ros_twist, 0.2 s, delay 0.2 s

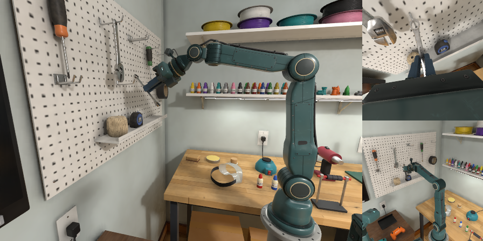R 527 -35 504, 84 -8 -53, -20 -96 -17, 12. Camera 260 576 509, 21 -96 -20, -98 -22 1

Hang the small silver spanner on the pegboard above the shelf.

twist: {linear: {x: 0.014, y: -0.001, z: -0.034}, angular: {x: 0.00, y: 0.00, z: 0.00}}
gripper: {position: 0.000}
